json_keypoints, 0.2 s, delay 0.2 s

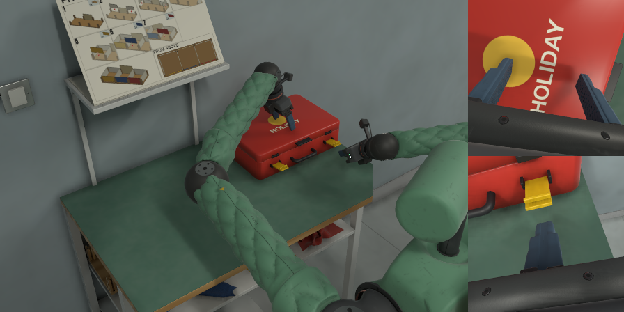R 735 -370 840, 82 0 -57, 0 -100 0, 0. L 907 -247 928, 0 -34 -94, -100 -1 0, 80. Camera -408 791 1978, 69 -43 -58, -55 -83 -3
{"right": {"points": [637.2, -370.5, 909.0, 735.3, -360.4, 840.0, 735.4, -380.4, 840.1]}, "left": {"points": [907.2, -205.9, 1040.9, 857.0, -247.1, 928.3, 957.1, -246.3, 927.9]}}

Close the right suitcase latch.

{"right": {"points": [656.0, -370.3, 912.8, 754.1, -358.7, 843.8, 754.2, -381.5, 843.9]}, "left": {"points": [907.4, -206.3, 1031.6, 857.2, -247.4, 918.9, 957.3, -246.7, 918.5]}}
